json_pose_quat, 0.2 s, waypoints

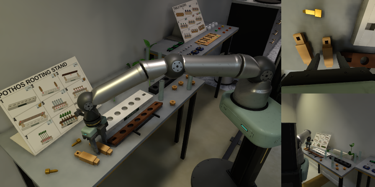R 742 -31 810, -10 10 -99, -71 -70 0, 52. Camera 762 638 1523, -24 -79 -57, -96 29 0
{"arm": {"position": [0.742, -0.031, 0.810], "rotation": [0.028, -0.920, 0.386, 0.065], "gripper": 0.052}}

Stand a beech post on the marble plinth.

{"arm": {"position": [0.740, -0.029, 0.798], "rotation": [0.028, -0.920, 0.386, 0.064]}}
